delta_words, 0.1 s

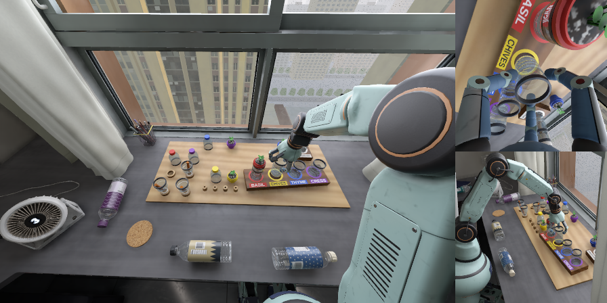R 242 556 428, -7 99 14, -7 -15 99, 51, tips 0 -33 146, 29 16 146, -30 17 147. Base. Camera 691, 0 74 67, 100 0 0

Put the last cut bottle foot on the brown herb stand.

R down 11 near 1 close 15t500504499i495497498m505497499 B500500500
